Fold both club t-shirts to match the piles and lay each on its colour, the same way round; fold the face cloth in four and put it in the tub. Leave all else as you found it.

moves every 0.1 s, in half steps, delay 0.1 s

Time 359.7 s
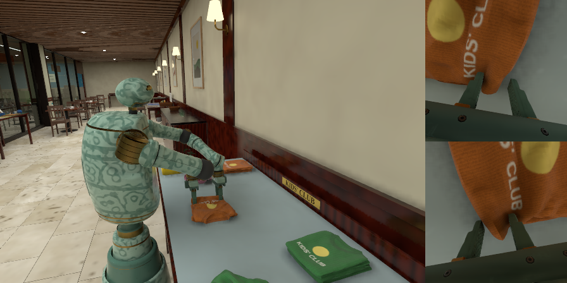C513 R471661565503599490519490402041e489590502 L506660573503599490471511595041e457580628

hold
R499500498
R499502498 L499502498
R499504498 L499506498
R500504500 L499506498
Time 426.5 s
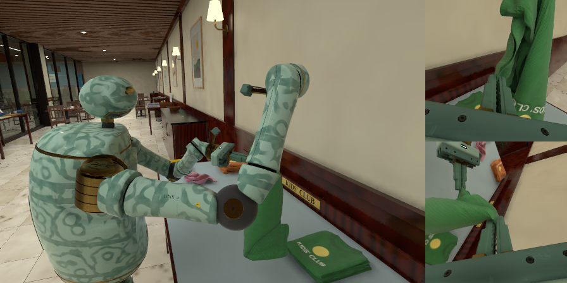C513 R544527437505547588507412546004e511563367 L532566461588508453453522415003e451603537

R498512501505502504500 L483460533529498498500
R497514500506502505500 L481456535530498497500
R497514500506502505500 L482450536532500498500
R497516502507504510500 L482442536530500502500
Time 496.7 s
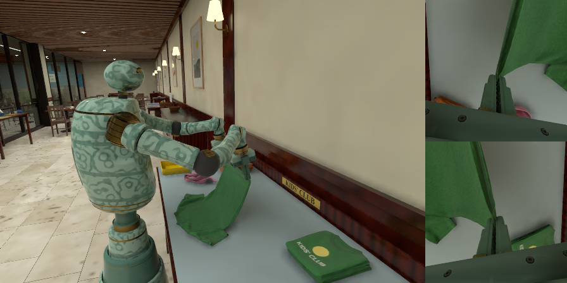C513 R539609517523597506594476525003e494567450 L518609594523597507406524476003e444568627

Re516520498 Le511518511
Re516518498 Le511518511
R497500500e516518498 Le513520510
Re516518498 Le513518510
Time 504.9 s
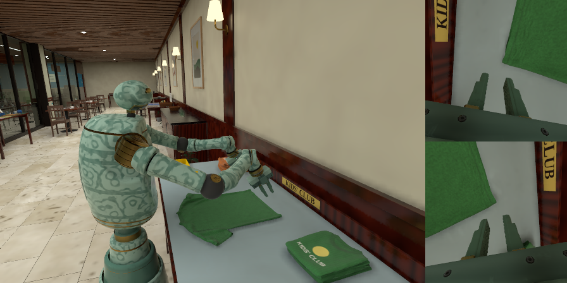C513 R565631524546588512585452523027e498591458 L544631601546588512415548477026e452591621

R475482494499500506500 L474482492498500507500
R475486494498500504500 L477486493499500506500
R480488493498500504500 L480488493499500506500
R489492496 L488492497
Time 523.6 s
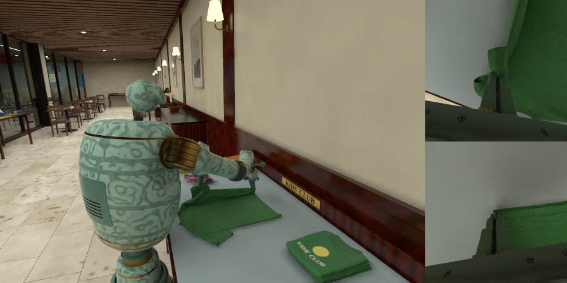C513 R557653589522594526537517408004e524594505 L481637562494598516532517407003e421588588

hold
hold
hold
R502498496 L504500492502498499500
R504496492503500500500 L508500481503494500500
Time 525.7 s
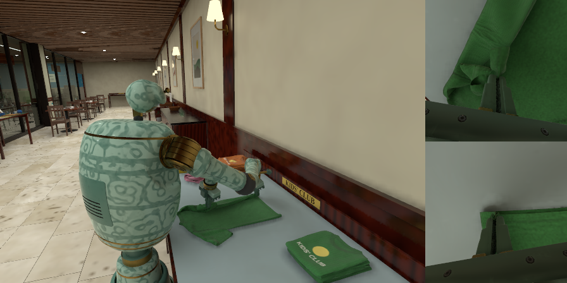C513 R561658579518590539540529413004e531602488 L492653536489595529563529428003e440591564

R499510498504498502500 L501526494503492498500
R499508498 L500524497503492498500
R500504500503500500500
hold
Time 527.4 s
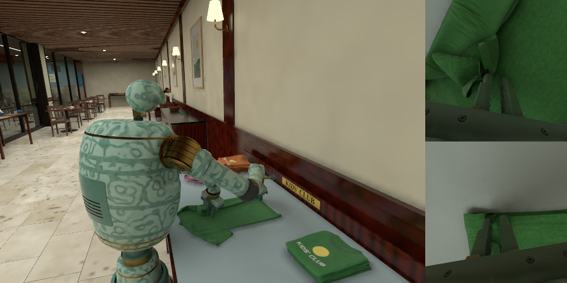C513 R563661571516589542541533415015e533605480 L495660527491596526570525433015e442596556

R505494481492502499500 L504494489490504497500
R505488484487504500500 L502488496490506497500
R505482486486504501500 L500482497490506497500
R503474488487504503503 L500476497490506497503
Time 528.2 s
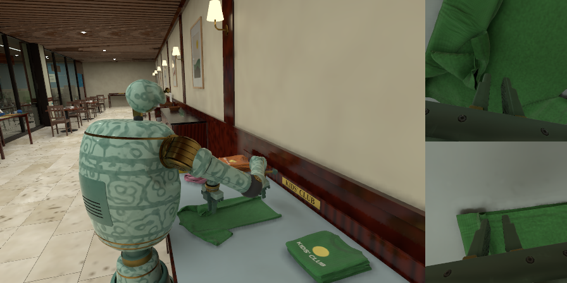C513 R565653565517595527536519409021e536601480 L496652525496599513564513425018e440594561

R499462496488502501500 L500462500493504498500
R500464497490502500500 L502464499494504499500
R500470497493502500500 L500468500494504499500
R500474500494502499500 L499474498
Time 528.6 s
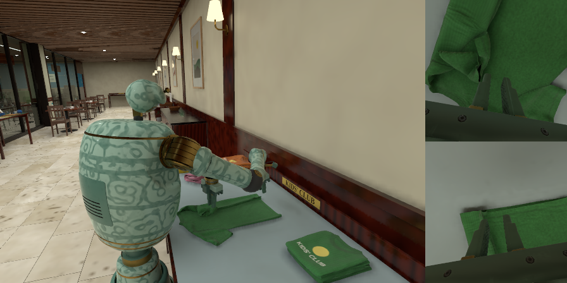C513 R565646564517597520534513407024e537597483 L496645525497600509562509422018e440591564

R500484500 L499484498
hold
hold
hold
R494500512498500501497 L490502500499496498503
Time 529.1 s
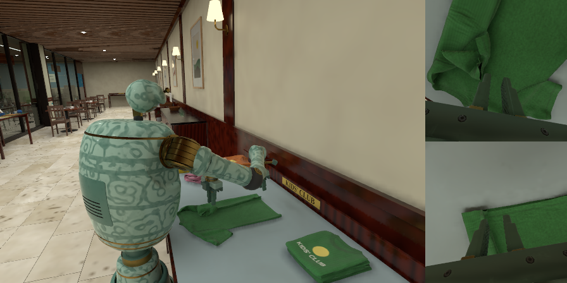C513 R566643564518597518534511407024e538595485 L496642525497600508561508421018e440589565

R488504527498500501493 L480504500496492498506
R484508538497500500500 L473508501496488498500
R483512541496500501495 L470512500496484498509
R483518541 L472518499495482496500
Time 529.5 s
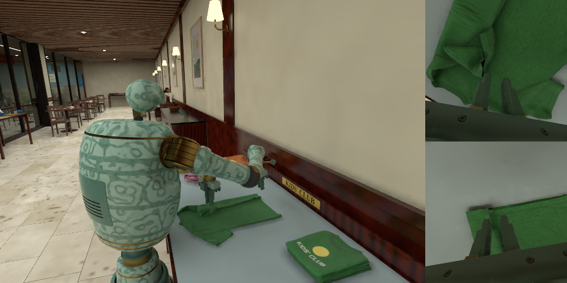C513 R564644569517597516534510406017e535594490 L493643525498600506565505425018e438591568

R482524539497502500496 L473522501493482498507
R484530532496502501500 L476526501493482498500
R487534525496500501500 L480528503494482499500e475530510
R492544519 L485532504497488500500
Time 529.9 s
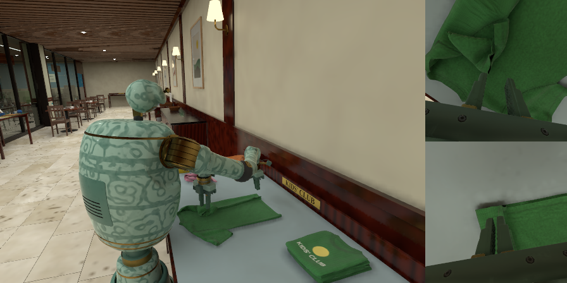C513 R560650577516598513533507406005e529592501 L487648525500600501575501434030e433594572

R493550513 L491536505
R496544505 L494538505
R497532500 L495536504
R498522494 L498532501
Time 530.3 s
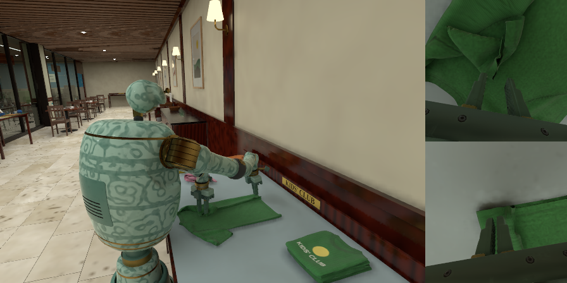C513 R559659580516598512533506406005e523592507 L485655526500600500578500438030e429600572

R500512493 L500528500
R501506494 L499518498
hold
hold
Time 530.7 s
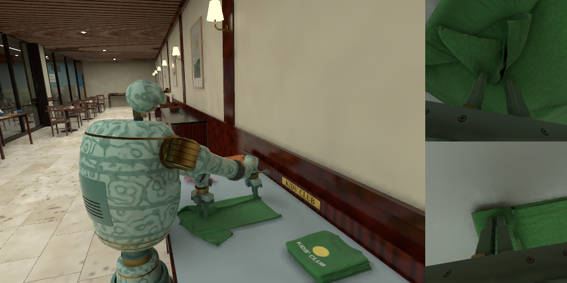C513 R559663579516598512533506406005e523594507 L485661526500600500578500438030e427603571

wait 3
R499498498
hold
hold
R502498493 L500498500500500500494
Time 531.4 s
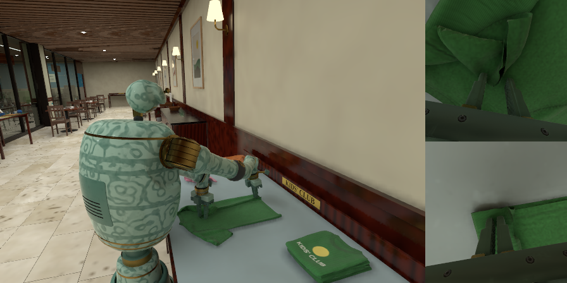C513 R559663579516598512533506406005e523594506 L485661526500600500578500438030e427604571

R503498485 L500498500500500500487
R504500476
R504500472500502497500 L499500498502500499491
R504500469e524512459
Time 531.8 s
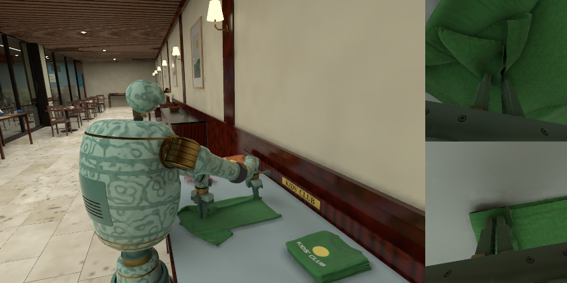C513 R560663576516598512533506406005e525596503 L485661526500600500578500438017e427603571

R504500466500500500500 L500500500500500500495
R505498464 L500498500
R503498462500500500504
R503494468500500500500
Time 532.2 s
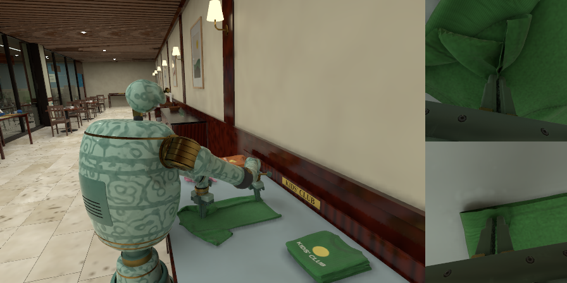C513 R561663569517598512533506406005e530599494 L485661526500600500578500438002e427603571

R503490478500500500504
R505482486
R503474488498500501503
R501466489
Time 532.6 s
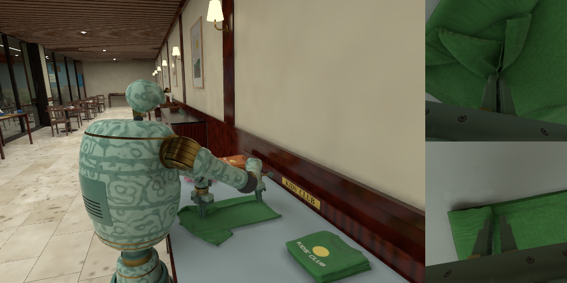C513 R562661564518598512533506406012e533600487 L485661526500600500578500438002e427603571

R501460492500500500503
R501458494
R500460497
R500464497
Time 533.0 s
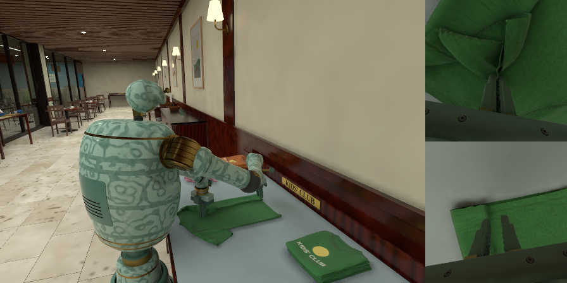C513 R562653562517598512533506406018e536598485 L485661526500600500578500438002e427603571

R499470498
R500482500
hold
hold
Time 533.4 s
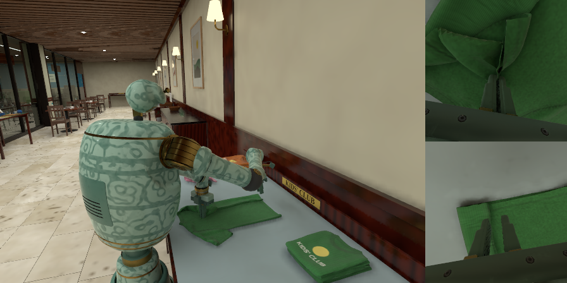C513 R562647562517598512533506406018e537596485 L485661526500600500578500438002e427603571

hold
L499486498
L497472500
L497462500500502500500
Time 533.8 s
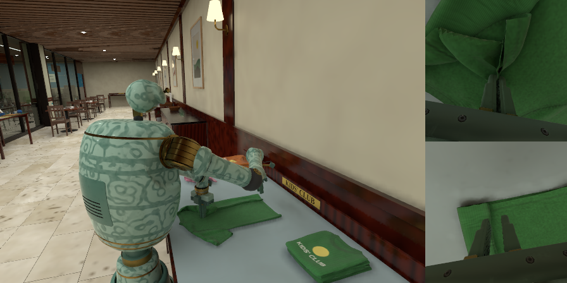C513 R562647562517598512533506406018e537596485 L485660526500600500578500438002e427603571

L496458501500504500500
L497452502500506500500
L496448505
L493446513500508503500e503470520
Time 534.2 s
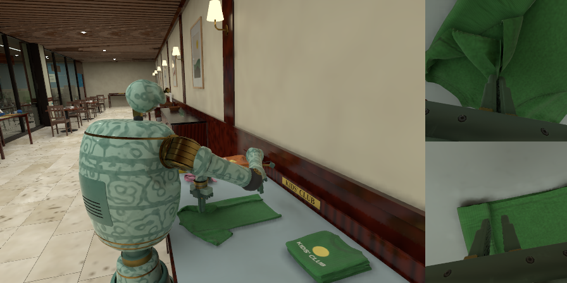C513 R562647562517598512533506406018e537596485 L484651527501600500577500436002e429598574

L489444521498510501500
L486446534500512500500
R499498498 L486450544500512500500
L485458547501514502500
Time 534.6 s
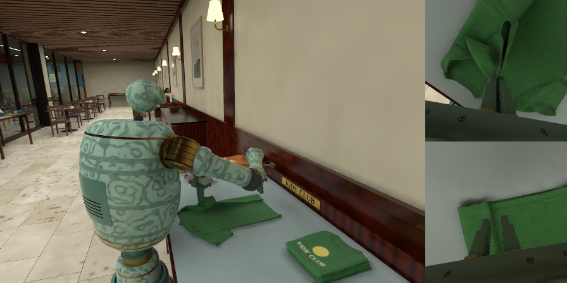C513 R562647562517598512533506406018e537596485 L482640531501600500572499431002e428591580

L486464544501512502500
L487470545500512500500
L487474548500512500500e472492526
L485480547500510500500
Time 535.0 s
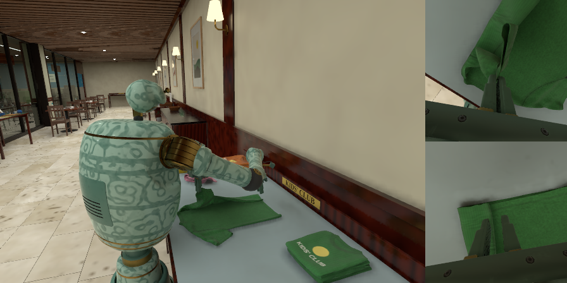C513 R562647562517598512533506406018e537596485 L480632541501600500566500424002e423585587

L486486541501510502500
L490488536501508502500
L490492530500506500500
L495496519
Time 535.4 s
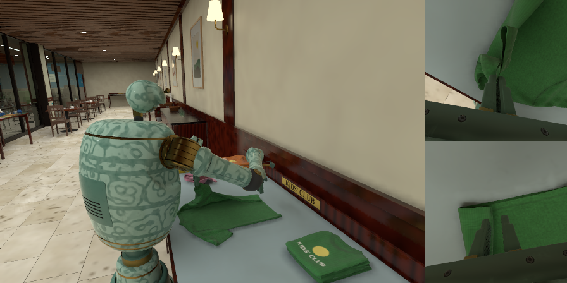C513 R562647562517598512533506406018e537596485 L477629550500600500560500420002e418584592

hold
hold
hold
hold
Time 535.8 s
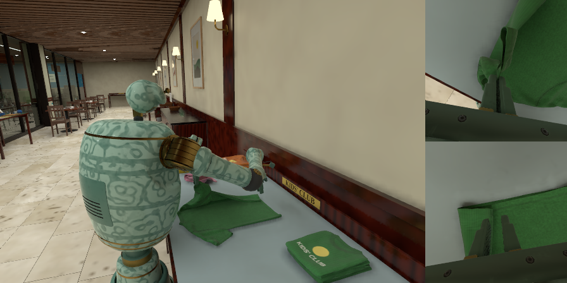C513 R562647562517598512533506406018e537596485 L477628553500600500559500419002e416584593

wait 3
L498498501
L498498504 B499499500
L498498507 B498497501
L497500510500502500500 B496495501
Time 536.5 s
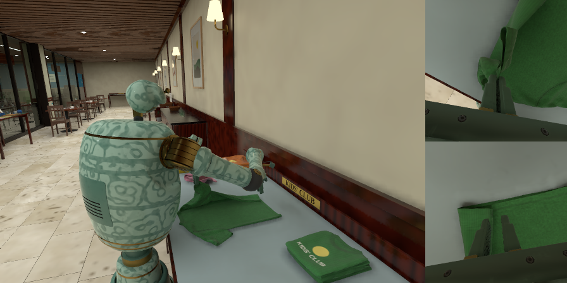C513 R562647562517598512533506406018e537596484 L476628553501600500559500419002e416583593

L497500512 B495494501
L497498515 B494492501
L496498518 B493491502
L496500521 B492490502
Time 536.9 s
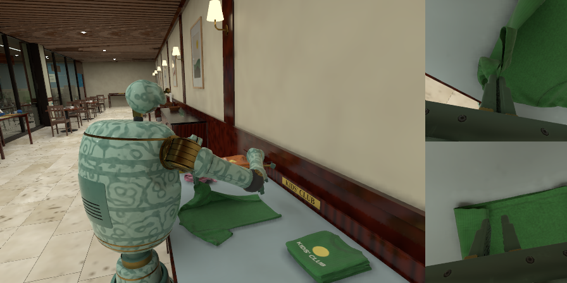C513 R563647559517598512533506406018e538596482 L477628553501600500559500419002e415584591

L493500523 B492490502
L492498526500502500500e485506504 B491489503
L494498528 B491488503
L494500528 B490487503
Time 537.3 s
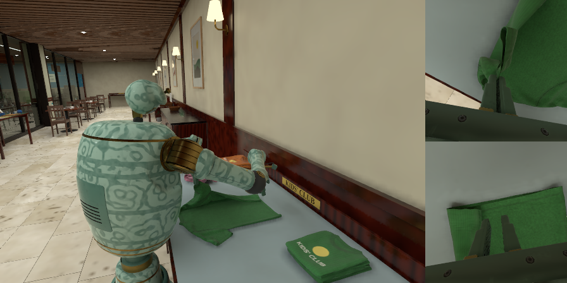C513 R563647555517598512534506406018e540596477 L476628553500600500559500419002e412584587

L495500526 B490487503
L494498528501502502500 B490487503
L492498529 B490487502
L493498530 B490487502
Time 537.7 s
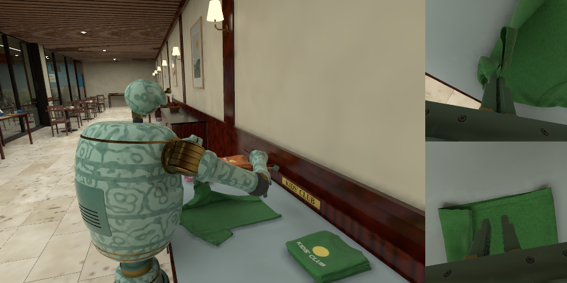C513 R565647550517598512534506406018e541596472 L476628553500600500559500419002e410584581

L495500526 B490487503
L495500526502502499500 B491488503
L494500525 B491489502
L494498522 B492490502
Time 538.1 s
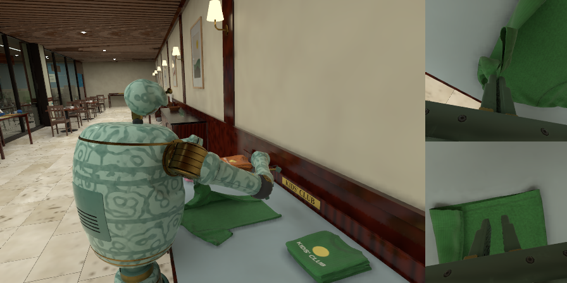C513 R566647544517598513535506407018e543596466 L477628553500600500559500419002e408584576

L495498519 B493490502
L495498516 B494492502
L497500515 B495493501
L496500511 B496495501
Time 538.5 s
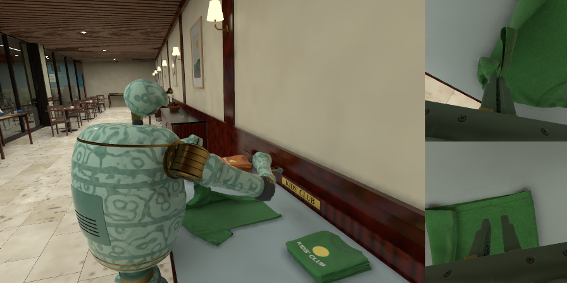C513 R567647540517598513536506407018e545596462 L477628553500600501559500419002e407584571

L498498507500502500500e498508497 B497496501
L498498504e499508498
L498500501
hold
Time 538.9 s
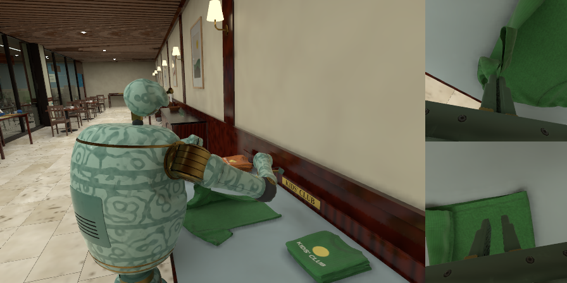C513 R567647538517598513536506407018e545596460 L477628553500600500558500419002e407585569

hold
hold
L503498490503498500500
L507500482507496502500
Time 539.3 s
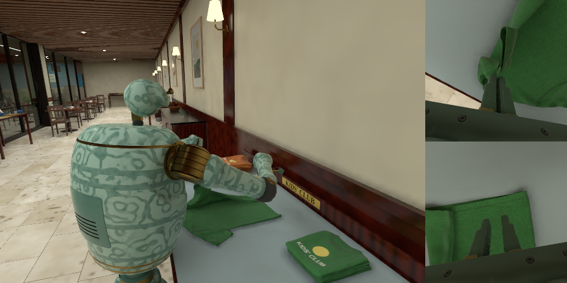C513 R567647538517598513536506407018e545596460 L477628553500600501558500419002e407585569

L510502477508494504500
L510502474508494504500
L511502471508494504500
L511504469511492504500
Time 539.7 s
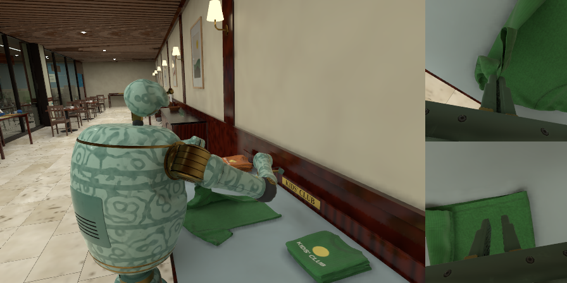C513 R567647538517598513536506407018e545596460 L479629549498600506561506421002e411583568

L513508467511492504500
L513510465512492506500
L512518463515494506500
L512524463515496506500
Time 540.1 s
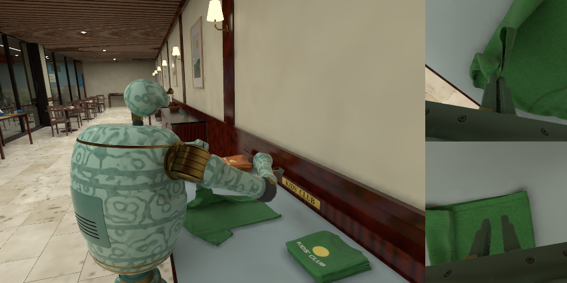C513 R567647538517598513536506407018e545596460 L481631542494599513565514426002e419581566

L512532463515498506500
L512536466515498506500e544514466
L511538469518496507500e542516463
L510540470518496507500
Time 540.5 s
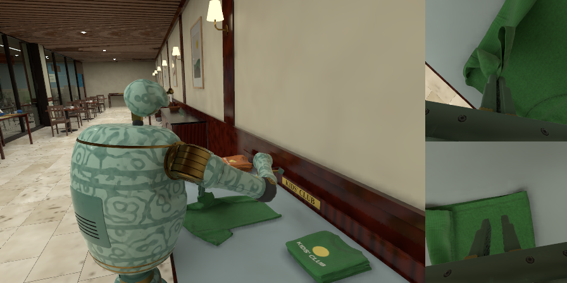C513 R567647538517598513536506407018e545596460 L484637534488596524566526430002e428581560

L509540473516498505500
L506542475515498506500
L505542481515496506500
L505542484514496505500
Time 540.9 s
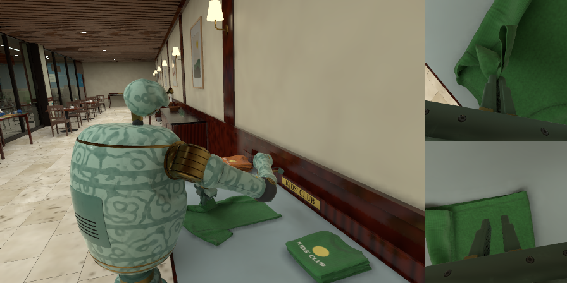C513 R567647538517598513536506407018e545596460 L486646529483592535566537435002e437584552

L503538488512498503500
L501536492512498503500
L499528496512500503500
L500520497511500504500
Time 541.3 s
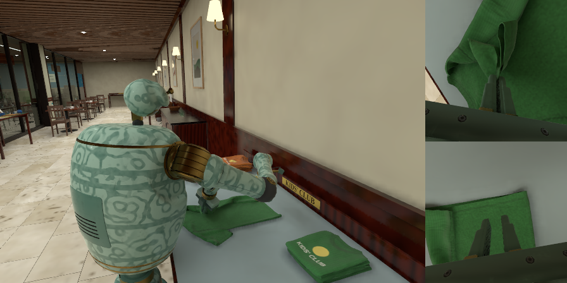C513 R567647538517598513536506407018e545596460 L487655526479587544567546441002e441588544

L500514500509500505500
L500510503508500504500
L498504501
hold
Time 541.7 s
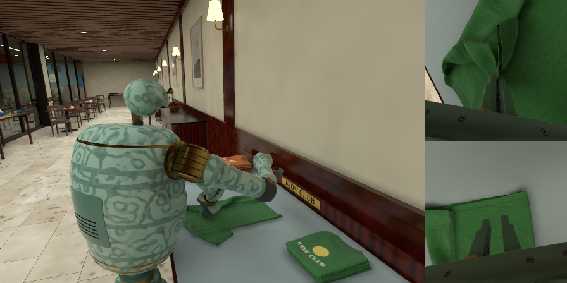C513 R567647538517598513536506407018e545596460 L487658526476583550565552444002e444590540

hold
hold
L500500500
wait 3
L499488498497500500500
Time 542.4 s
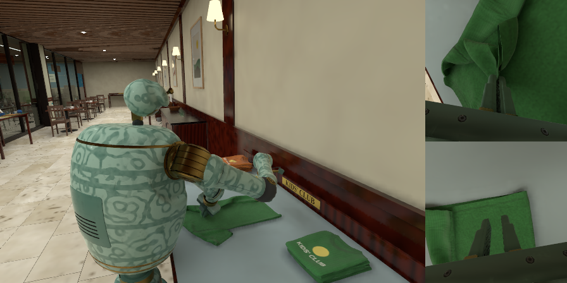C513 R567647538517598513536506407018e545596460 L487659526476583550565552445002e444590540

L498476497492502499500e492492519
L498466497488502497500e488488527
L500462497486502495500
L499458498484502495500
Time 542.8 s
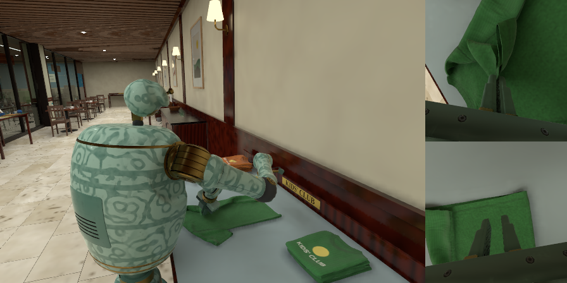C513 R567647538517598513536506407018e545596460 L486655526478586546565548441002e442589543

L497456500482504493500
L494452505481506495500
L493450513482510496500
L488448527482512496500e459484545
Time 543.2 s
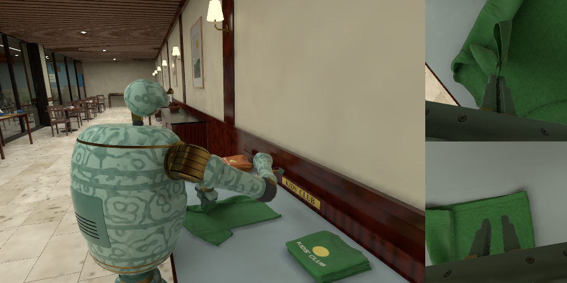C513 R567647538517598513536506407018e545596460 L486645526483592535565537434002e438584551

L483446541482514496500e448488548
L481450550479514496500
L479456554479514496500
L479464554482514496500
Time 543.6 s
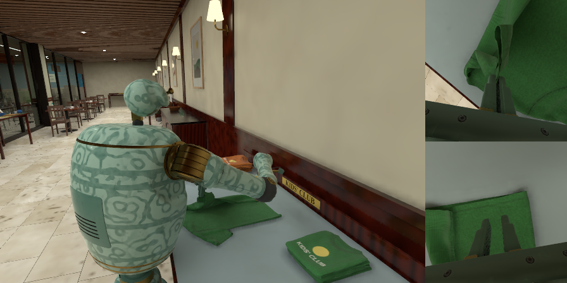C513 R567647538517598513536506407018e545596460 L483634534489597523559525423002e427581561

L479470551485516497500
L479476551488518497500e449512522
L479478551488518497500
L479482551489518496500
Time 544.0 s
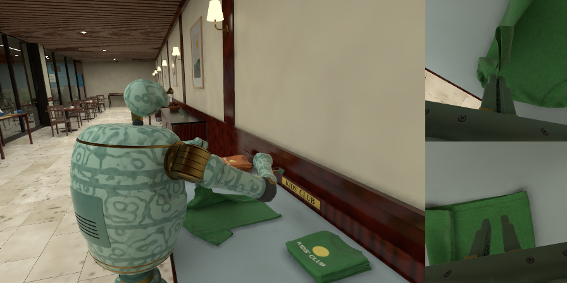C513 R567647538517598513536506407018e545596460 L479628545494599512549514414002e415581567

L481486550489518496500
L481490545490516497500
L483492541493514498500
L487494535493510498500
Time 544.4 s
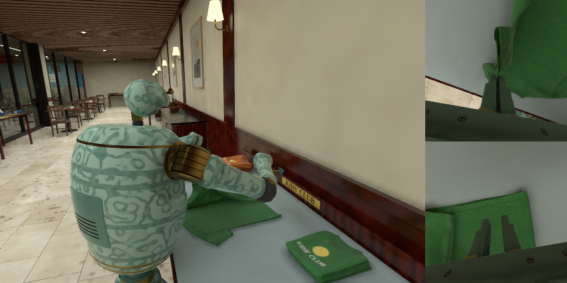C513 R567647538517598513536506407018e545596460 L475625556498600504538505408002e406583570

L488498530493508498500
L492500516
L496498505500502500500
L500498500
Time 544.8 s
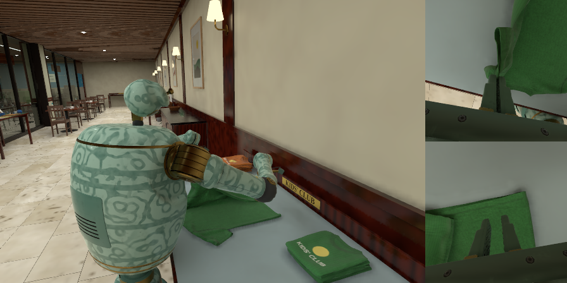C513 R567647539517598513536506407018e545596460 L472624562500600500533500406002e402585571

hold
hold
hold
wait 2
L504498489e508506497
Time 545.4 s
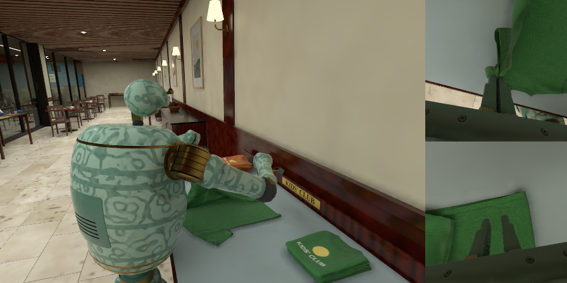C513 R567647538517598513536506407018e545596460 L472624562499600501532501405002e402584571

L507498480503498500500
L511500471507496502500
L513500467507494502500
L513500465507494502500
